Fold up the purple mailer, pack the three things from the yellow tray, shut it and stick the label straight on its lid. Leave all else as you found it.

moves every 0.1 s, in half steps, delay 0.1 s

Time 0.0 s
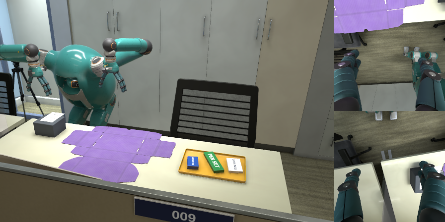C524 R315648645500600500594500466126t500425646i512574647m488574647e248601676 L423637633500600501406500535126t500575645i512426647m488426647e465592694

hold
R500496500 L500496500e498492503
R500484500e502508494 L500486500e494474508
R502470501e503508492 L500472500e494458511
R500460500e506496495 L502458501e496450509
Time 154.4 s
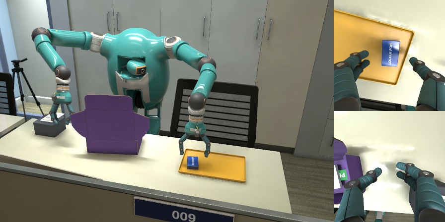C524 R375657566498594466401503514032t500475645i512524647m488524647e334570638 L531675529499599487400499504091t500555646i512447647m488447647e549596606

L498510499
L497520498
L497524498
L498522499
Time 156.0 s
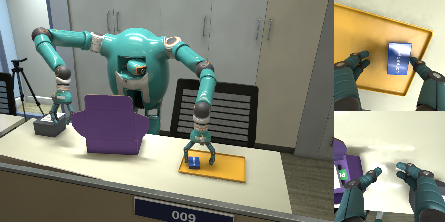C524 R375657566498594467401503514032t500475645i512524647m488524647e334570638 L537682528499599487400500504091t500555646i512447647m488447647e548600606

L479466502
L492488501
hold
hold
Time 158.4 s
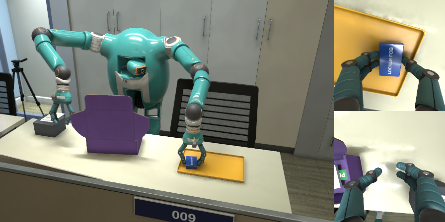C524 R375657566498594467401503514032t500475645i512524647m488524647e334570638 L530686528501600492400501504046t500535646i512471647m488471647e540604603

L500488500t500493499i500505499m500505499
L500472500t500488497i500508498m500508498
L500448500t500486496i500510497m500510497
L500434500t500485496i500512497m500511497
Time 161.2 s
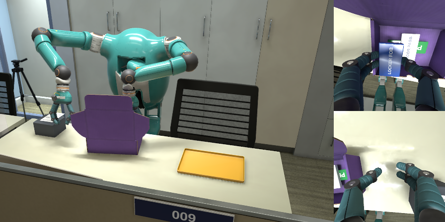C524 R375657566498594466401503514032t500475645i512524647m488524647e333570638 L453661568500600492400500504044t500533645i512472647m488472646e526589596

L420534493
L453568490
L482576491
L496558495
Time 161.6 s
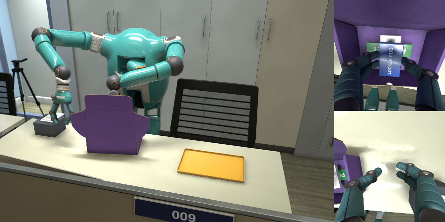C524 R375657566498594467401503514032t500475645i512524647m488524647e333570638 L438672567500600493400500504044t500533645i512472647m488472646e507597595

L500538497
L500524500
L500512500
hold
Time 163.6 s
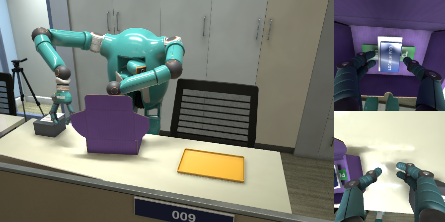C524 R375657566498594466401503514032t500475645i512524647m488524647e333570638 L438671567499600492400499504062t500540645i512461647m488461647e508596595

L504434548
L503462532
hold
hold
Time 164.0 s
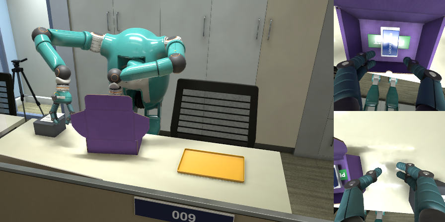C524 R375657566498594466401503514032t500475645i512524647m488524647e333570638 L438662573499600492400499504062t500540645i512461647m488461647e511591595

hold
Rt500494500i500507500m500507500 L500478497499486504500t500495500i500505500m500505500
Rt500486500i500515500m500515500 L502458494496472509500
Rt500480500i500520500m500520500 L504450491494466511500t500495500i500505500m500505500
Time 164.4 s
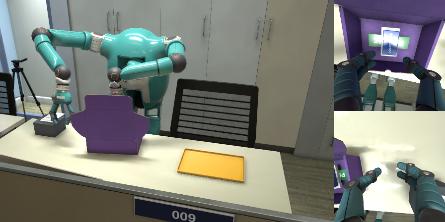C524 R375657566498594467401503514038t500472645i512526647m488527647e333570638 L438659573498600491400497497058t500538646i512463647m488463647e512590595

Ri500516500m500516500 L503450492494466511500t500495500i500505500m500505500
L502450491494466511500t500495500i500505500m500505500
L502450491494466511500t500495500i500505500m500505500
L503452492496466509500t500495500i500505500m500505500
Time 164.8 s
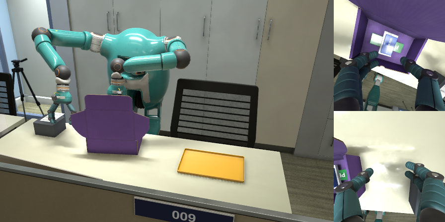C524 R375657566498594466401503514073t500455645i512544647m488544647e333570638 L439648571493599485405489472047t500532646i512469647m488468647e516585595

L503450492496466509500t500495500i500505500m500505500
R506500502498500499500 L503450492494466511500t500495500i500505500m500505500
R516498505496498495500 L503450492494466511500t500495500i500505500m500505500
R547496510495492484500 L502450491494466511500t500495500i500505500m500505500
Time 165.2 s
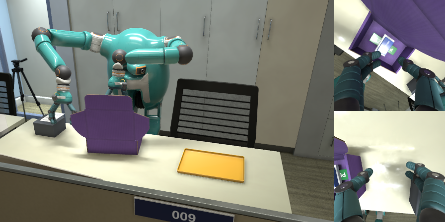C524 R376657567500594465401505513074t500454645i512545647m488545647e333570638 L440636569489597478418479446034t500526646i512475647m488475647e520579596

R578494519492488471500 L502452491494468511500t500495500i500505500m500505500
R592492524489486467500 L503452492494468511500t500495500i500505500m500505500e505468504
R593490522489486467500e494510505 L503450492496466509500t500495500i500505500m500505500e502468504
R593492522491486466500e497514500 L502450494496466509500t500495500i500505500m500505500
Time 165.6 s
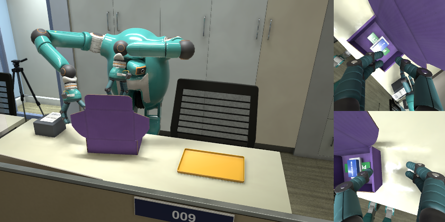C524 R395656571524589460404527502074t500454645i512545647m488545647e331572640 L440625567489595472436471429023t500520646i512480647m488480647e521573597

R596490522489486464500e500520497 L502448491494466511500t500495500i500505500m500505500
R595496523489486464500e499530494 L502452491494466511500t500495500i500505500m500505500
R595496523489486464500e499540492 L501454488494466511500t500495500i500506500m500505500
R594492520489486464500e503548490 L502454481493466510500t500495500i500506500m500505500
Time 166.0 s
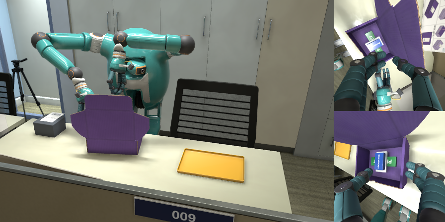C524 R417654576550576457414551490074t500454645i512545647m488545647e331578638 L440614564489593465459464417011t500514646i512486647m488486647e520567598

R594494520489488467500e505562486 L501460476496466509500t500495500i500506500m500505500
R596502522491490476500 L499470467494466511500t500495500i500506500m500506500
R594522520496494485500 L499488454496468509500t500495500i500506500m500506500
R580546513 L497498430496480505500t500495500m500506500
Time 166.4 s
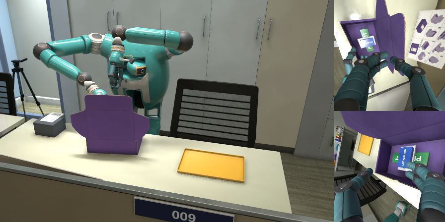C524 R435654580565563458425564481074t500454645i512545647m488545647e333589635 L441608558492591460481459411001t500509646i512492647m488491647e519565598

R558572509500500497500 L497508418t500496498i500504498m500504498
R531554505e524558495 L499510442t500487494i500511495m500510495
R509518502e508516499 L498502479497500500500t500479488i500518491m500517491
Re500498500 Lt500476485i500520489m500519490
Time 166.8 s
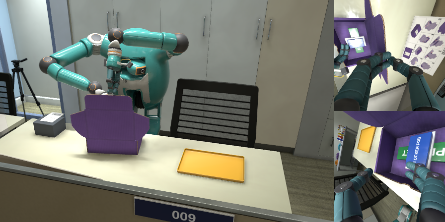C524 R446664581566562458427565481074t500454645i512545647m488545647e340607632 L440609545493591459487458410000t500504644i512497646m488496645e513567597

R499504502500500500500 Lt500483490i500514493m500513494
Lt500491495i500507496m500507497
R500500500 Lt500498498i500502499m500502499
Lt500502501i500499501m500498501
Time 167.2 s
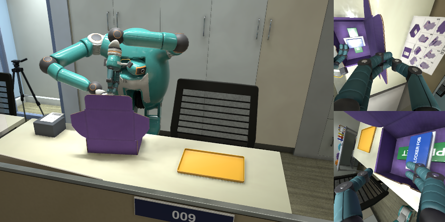C524 R446665582566562458427565480074t500454645i512545647m488545647e340607632 L440609545493590458487457411000t500502644i512498645m488498645e513567597

Lt500501500
R496500502499500502500 L498508506
R492500501498500506500 L498518513
L496522512
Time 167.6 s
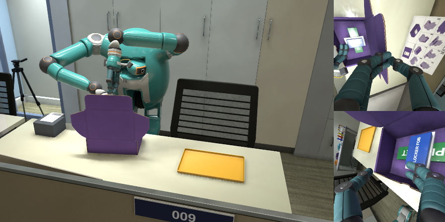C524 R445664582566562457426564480074t500454645i512545647m488545647e340607632 L440610546493590458487457411000t500504644i512496646m488496646e513567597

R497500500499500502500 L500520507
L500520523499500502500
L502520544496500502500t500499499i500496502
L501524553494500501500t500490495i500501500m500506497
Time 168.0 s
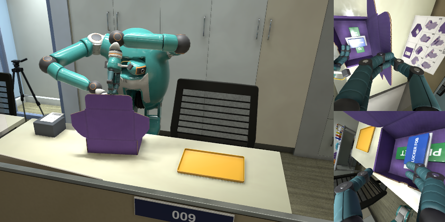C524 R445664582565563457425563479074t500454645i512545647m488545647e340606632 L440612552492589455487454412000t500507645i512502643m488496646e517568597

L501530548492500501500t500479488i500508495m500515492
L501534546489500502500t500472482i500514492m500520488
L501540543486500502500
L502548541483500502500
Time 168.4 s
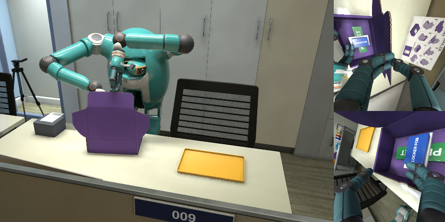C524 R445665582565563457425563479074t500454645i512545647m488545647e340606632 L440615562491583445489444418000t500505643i512503642m488500644e520568598

L502556541480500503500t500474484
L501562533478500503500t500474484i500514492m500517490e499524494
L501558526475502504500
L501562518475502504500
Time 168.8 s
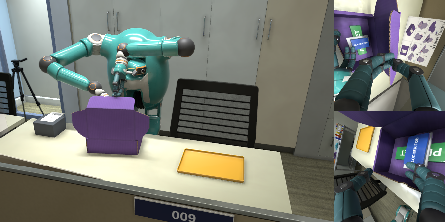C524 R445665582565563457425563479074t500454645i512545647m488545647e340606632 L441626570489572431490431429000t500503643i512503643m488498645e520573597

L500566510475500504500
L500568497474500505500
L500566490474502505500
L499522494493502502500m500520488e496512499
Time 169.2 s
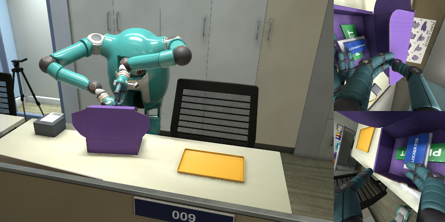C524 R445664582565563457425563479074t500454645i512545647m488545647e340606632 L441638570487557419492418444000t500501642i512502643m488497646e517584595

L499464504516500499500i500516491
R500498500 L499424502528500496500
L499420492534500495500
L498444489524500498500
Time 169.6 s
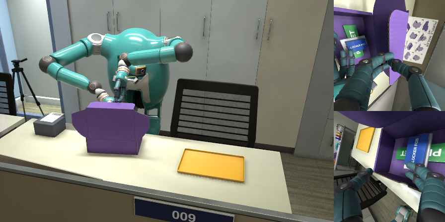C524 R445664582565563457425563479074t500454645i512545647m488545647e340606632 L441626570489570429490428431000t500501642i512502643m488497646e520574596

L499478494
L500498500
hold
hold
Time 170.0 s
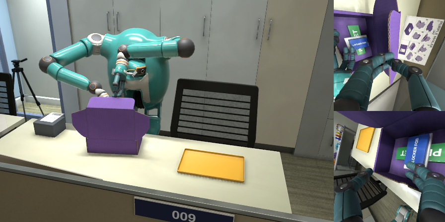C524 R445664582565563457425563480074t500454645i512545647m488545647e340606632 L441624569489573432490431428000t500501643i512502643m488497646e521572597

hold
R464478501 L500500500t500480487i500513493m500517490
R427456501 L500496500t500500497i500494500m500498497
R413454493501504498500e449418539 L499492502t500529504i500470504m500474502
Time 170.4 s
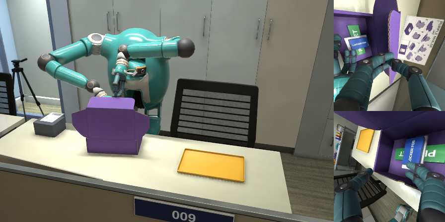C524 R437660582565563457425563480074t500454645i512545647m488545647e334599635 L441623569489573432490431428000t500502643i512501644m488497645e521572597

R418466486504510498500 L501490506t500544503i500455503m500459501
R428476479508520496500 L506484519i500460503
R435484477511528496500 L512478534t500524500i500475500m500476500e508478506
R438488476512532494500 L533478539t500509499i500489499
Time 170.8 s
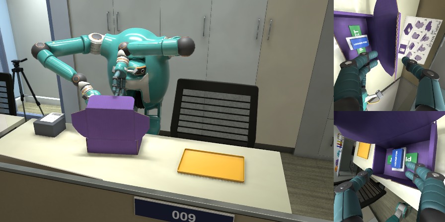C524 R421654578560563451425566493074t500454645i512545647m488545647e327590643 L442620573489573432490431428066t500543646i512460647m488459647e521569598

R441486476510532493500 L556486532503502500500
R442488477510532493500 L573506509
R442486474510534493500 L581516485503502500500
R441486476512534494500e488488519 L582522477503502500500e594508535
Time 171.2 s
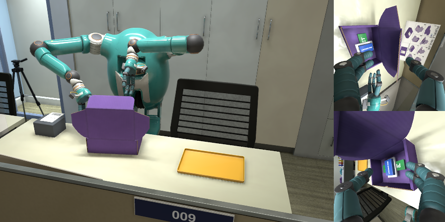C524 R408651572550565443430569517074t500454645i512545647m488545647e323589649 L456620576488574433489432427073t500546645i512455647m488456647e537569602

R441486476512532494500e491482516 L585524476503502500500e592506541
R441484476510532493500e491486516 L585524476503502500500e590508547
R442488477510534493500e492490514 L584526475504502498500e583510552
R442484474510534493500 L582522474e575504556
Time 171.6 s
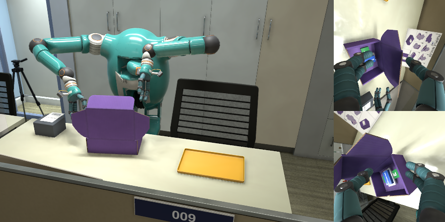C524 R395648567539568437441570539074t500454645i512545647m488545647e320586653 L474625570487575435487434426073t500546645i512455647m488456647e556571612

R440486473512532494500 L579524471503502500500
R447486468512532494500 L570532460
R458480459510534493500 L556534445503502500500
R477480448510534493500 L533538432504502498500
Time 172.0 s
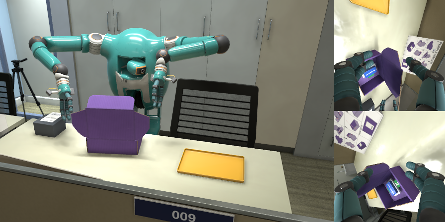C524 R384644561528571435455569556074t500454645i512545647m488545647e320584654 L488630564487576436486435425073t500546645i512455647m488456647e566572621

R493480440512532494500 L512538424503502500500
R505480436512532494500 L497538420503502500500e475522469
R512484437510532493500 L488536419503502500500e461516461
R518490436510534493500 L478524419501502498500
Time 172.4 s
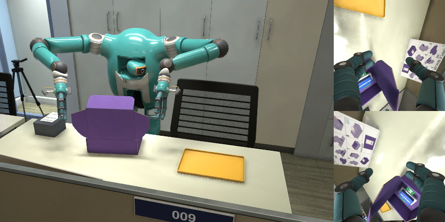C524 R383640548516576437474565571074t500454645i512545647m488545647e326585644 L491639547486578439485437424073t500546645i512455647m488456647e565576618

R517494440509532494500 L473510422500502500500
R512500464507520498500 L482506454
L494500485500500500500
R499498502
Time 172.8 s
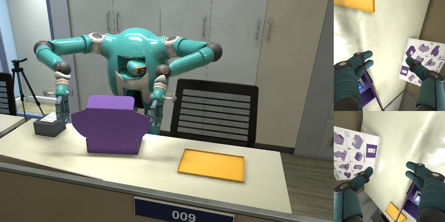C524 R386639538507579439490561578074t500454645i512545647m488545647e336586633 L486641534486579440484438423073t500546645i512455647m488456647e556579610

hold
hold
hold
hold
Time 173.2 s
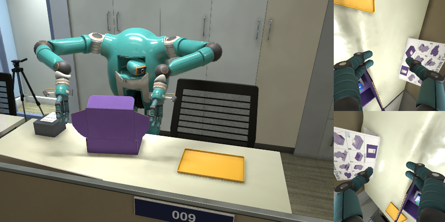C524 R385639538507579439490561578074t500454645i512545647m488545647e336586633 L486641534486579440484438423073t500546645i512455647m488456647e556579610

R500500500 L500502500
hold
hold
hold
R507500498 L494496498501502498500
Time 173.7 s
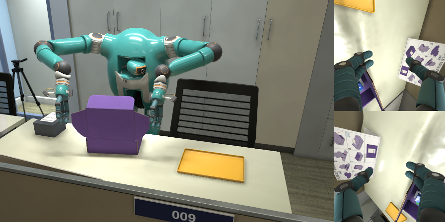C524 R385639538507579439489562578074t500454645i512545647m488545647e336586633 L486641534486578440484438423073t500546645i512455647m488456647e556579610

R515500494 L486492495
R516500495 L482494497
R516500499 L484498501
R514502511e500494500 L488502513498500499500
